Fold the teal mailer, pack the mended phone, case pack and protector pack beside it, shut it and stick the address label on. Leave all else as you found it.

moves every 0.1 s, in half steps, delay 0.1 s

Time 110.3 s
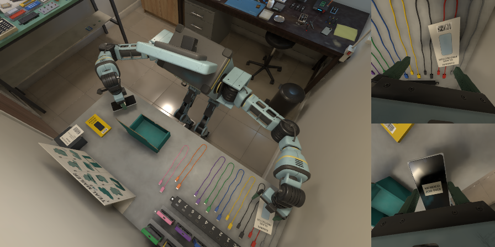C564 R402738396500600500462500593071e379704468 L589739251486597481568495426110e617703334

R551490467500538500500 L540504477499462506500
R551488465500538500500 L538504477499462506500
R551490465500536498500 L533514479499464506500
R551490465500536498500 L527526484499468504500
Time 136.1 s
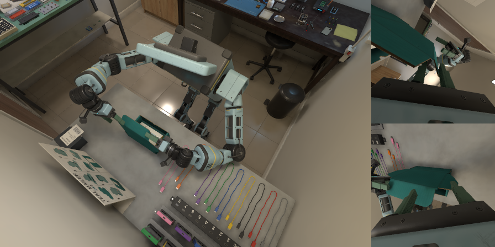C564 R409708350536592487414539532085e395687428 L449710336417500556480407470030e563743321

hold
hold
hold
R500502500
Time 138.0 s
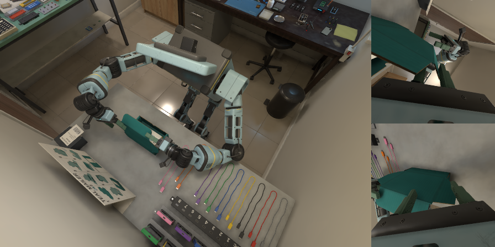C564 R408719348536592487413539531085e394693428 L449712335416500555488402482030e562745323

hold
hold
Le507492497
Le516474488
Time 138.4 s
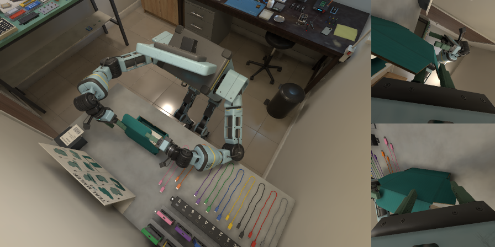C564 R408719348536592487413539531085e394693427 L449712336417500555488402481031e562745323

L502500498e523456481
Le523452481
Le521454483
Le516458486
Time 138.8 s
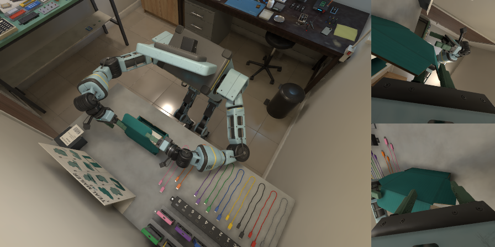C564 R408719348536592487413539531085e394693427 L449712336417500555488403481030e567738319

Le514456488
Le514454488
L500500498e512456490
Le509458491
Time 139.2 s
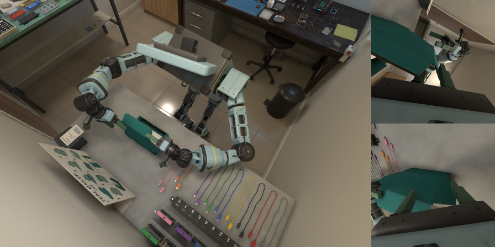C564 R408719348536592487413539531085e394693427 L449712336417500555488403481031e570728316

hold
R500500500 Le502486498
hold
hold
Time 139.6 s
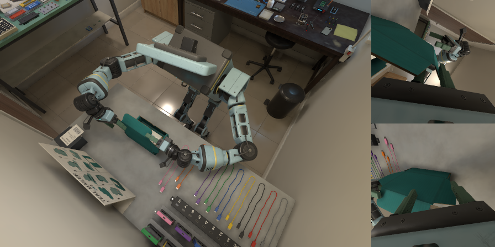C564 R408719348536592487413539531085e394693427 L449712335417500555488403481030e571722315

hold
R500498500
R500482500
R502468502
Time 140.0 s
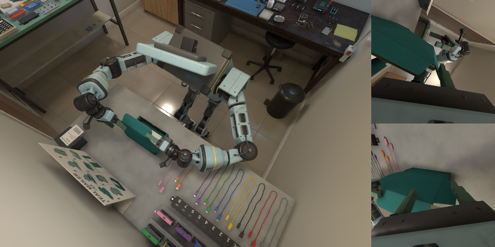C564 R408719348536592487413538532085e394693427 L449712335417500555488403481031e571722315

R510476516502494502500
R514494526503490507500
R511504520501492504500
R503512507
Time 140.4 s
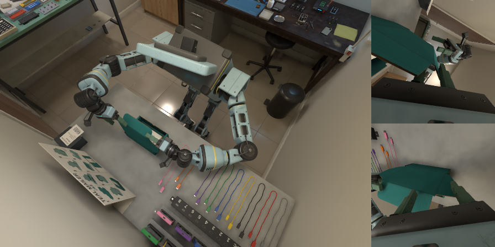C564 R410715351534593490411536528085e394690428 L449712336417500555488403481030e571722315

R500522500 L500500500
R500524500
R500520500
hold
